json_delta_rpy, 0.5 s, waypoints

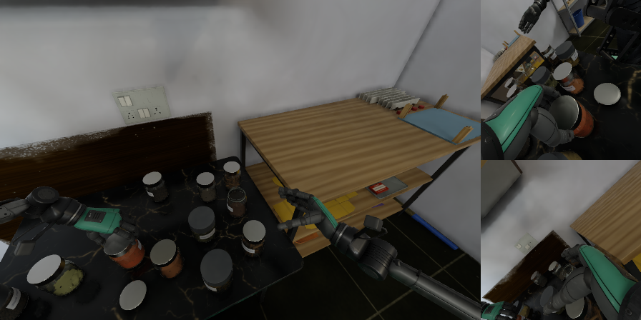R 424 -115 909, 18 97 -16, 98 -19 0, 96, tips 15 -12 123, 21 105 124, 4 106 125, -12 107 122, -28 105 102. L 391 375 776, -2 -1 -100, -15 99 -1, 64, tips 16 -10 125, 23 -91 125, 5 -88 125, -12 -82 121, -27 -85 109. Base. Head 0 36. Camera 130 0 1335, 76 0 -66, 0 -100 0

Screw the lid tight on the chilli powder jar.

{"right": {"position": {"x": -0.2, "y": -0.2, "z": 0.1}, "thumb": {"thumb_x": 0.1, "thumb_y": -0.3, "thumb_z": -0.2}, "index": {"index_x": 0.0, "index_y": 0.2, "index_z": -0.1}, "middle": {"middle_x": 0.1, "middle_y": -0.3, "middle_z": 0.2}, "ring": {"ring_x": 0.2, "ring_y": -0.1, "ring_z": -0.7}, "little": {"little_x": 0.3, "little_y": 0.7, "little_z": -0.7}}, "left": {"position": {"x": 1.1, "y": -1.7, "z": -10.1}, "rotation": {"roll": -0.5, "pitch": 0.1, "yaw": 0.0}, "grip": 0.51, "thumb": {"thumb_x": 3.5, "thumb_y": -39.5, "thumb_z": -9.5}, "index": {"index_x": -2.7, "index_y": 26.4, "index_z": -2.0}, "middle": {"middle_x": 1.1, "middle_y": 14.1, "middle_z": -2.2}, "ring": {"ring_x": 0.0, "ring_y": -1.0, "ring_z": 0.0}, "little": {"little_x": 0.1, "little_y": -0.1, "little_z": 0.0}}, "base": {"forward": 0.0, "left": -0.1, "turn_left": 0.0}}
